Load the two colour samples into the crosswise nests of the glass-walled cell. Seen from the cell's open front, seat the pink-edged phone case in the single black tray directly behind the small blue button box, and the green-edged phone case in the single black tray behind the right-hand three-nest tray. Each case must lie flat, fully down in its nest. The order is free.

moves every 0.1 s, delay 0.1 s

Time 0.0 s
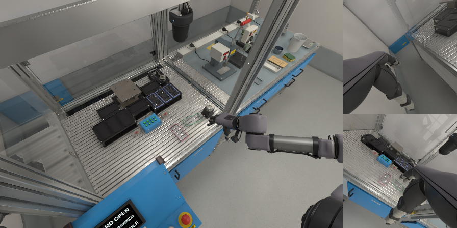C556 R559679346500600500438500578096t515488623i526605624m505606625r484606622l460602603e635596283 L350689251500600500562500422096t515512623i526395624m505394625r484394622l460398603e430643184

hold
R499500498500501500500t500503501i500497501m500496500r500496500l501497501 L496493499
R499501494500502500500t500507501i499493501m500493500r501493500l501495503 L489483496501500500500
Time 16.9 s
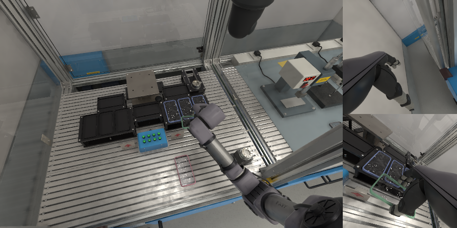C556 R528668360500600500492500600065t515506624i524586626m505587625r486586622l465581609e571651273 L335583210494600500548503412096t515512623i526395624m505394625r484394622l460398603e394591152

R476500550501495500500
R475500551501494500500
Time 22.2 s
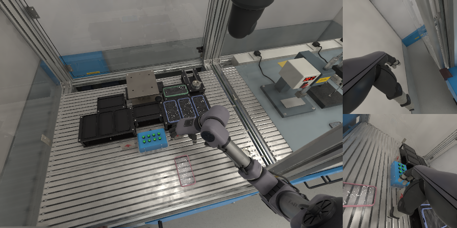C556 R515669325501600501401500516082t515498625i525595626m505595626r485595622l462594607e589649267 L335583210495600500548503412096t515512623i526395624m505394625r484394622l460398603e394591152

R503523462499481501500
R502527465499481500500
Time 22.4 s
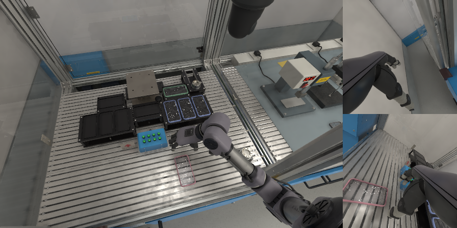C556 R515674317500600501400500503082t515498625i525595626m505595626r485595622l462594607e591650262 L335583210495600500548503412096t515512623i526395624m505394625r484394622l460398603e394591152

R502529465499481500500
R502525471499484500500
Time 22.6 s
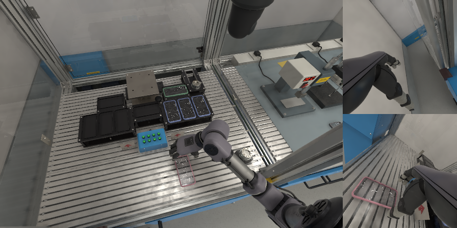C556 R516680310500600501401500489082t515498625i525595626m505595626r485595622l462594607e590651256 L335583210494600500548503412096t515512623i526395624m505394625r484394622l460398603e394591152

R502519479499488500500
R501510489499493500500
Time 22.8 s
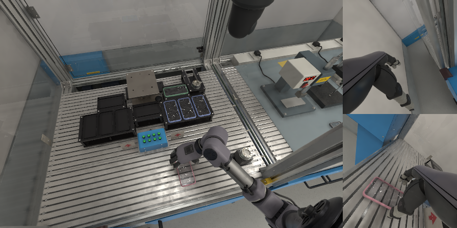C556 R516684305500600500402500480082t515498625i525595626m505595626r485595622l462594607e589652252 L335583210494600500548503412096t515512623i526395624m505394625r484394622l460398603e394591152

R500504496
hold
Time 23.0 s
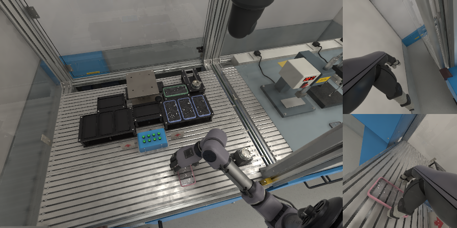C556 R516685304500600500403500477082t515498625i525595626m505595626r485595622l462594607e588652251 L335583210494600500548503412096t515512623i526395624m505394625r484394622l460398603e394591152

hold
hold
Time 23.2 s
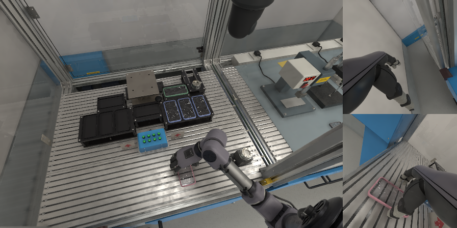C556 R516685304500600500403500477082t515498625i525595626m505595626r485595622l462594607e589652251 L335583210494600500548503412096t515512623i526395624m505394625r484394622l460398603e394591152

hold
R500508500
R500515499
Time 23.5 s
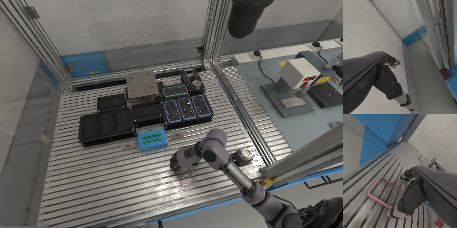C556 R516685304500600500403500477082t515498625i525595626m505595626r485595622l462594607e588652251 L335583210494600500548503412096t515512623i526395624m505394625r484394622l460398603e394591152

R500516498
R500512499t500501500i500499500m500499500r500499500l500498501
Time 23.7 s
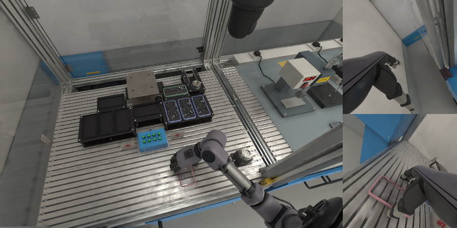C556 R516688304500600500403500478082t515498625i525595626m505595626r485595622l462594607e588652250 L335583210494600500548503412096t515512623i526395624m505394625r484394622l460398603e394591152

R500507500t500504500i500495500m500495500r500495500l501495502
Rt500508500i499492500m500492500r501492500l502492502
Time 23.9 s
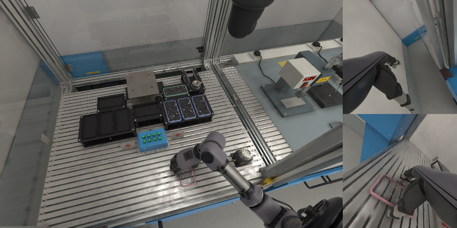C556 R516691304500600499403500477081t515498625i525595626m505595626r485595622l462593607e587653249 L335583210494600500548503412096t515512623i526395624m505394625r484394622l460398603e394591152

R500501500t499510500i499490500m500490500r501490500l501496501
R500502500t500503500i500499500m500499500r500495500l501497500
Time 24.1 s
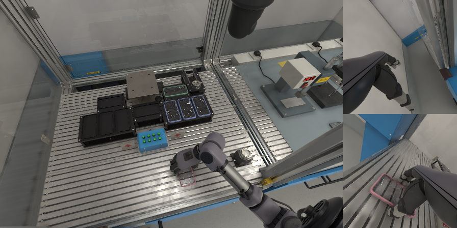C556 R516692304500600500403500477070t515504625i524589626m505589626r485589622l464587610e587653249 L335583210494600500548503412096t515512623i526395624m505394625r484394622l460398603e394591152

Rt500507500i500497500m500499500r500496500l501497500
Rt501513500i500495500m500498500r500499500
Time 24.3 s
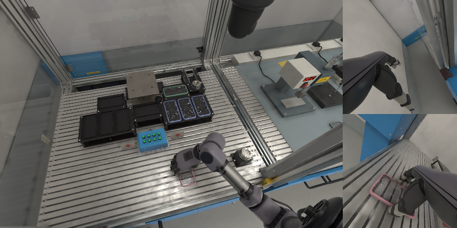C556 R516692304500600500403499477068t515504625i524588626m505587625r486586622l464586609e587653248 L335583210494600500548503412096t515512623i526395624m505394625r484394622l460398603e394591152

Rt501515500i500494500
Rt501515500i499492500m500495500l500499500
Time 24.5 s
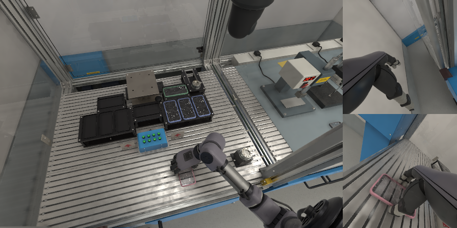C556 R516692304499600500403499477066t515506625i524587625m505588625r486587622l464584609e587653248 L335583210494600500548503412096t515512623i526395624m505394625r484394622l460398603e394591152

R501500500r500498500l500498500
R500492500
R500483502500501500500t500514499
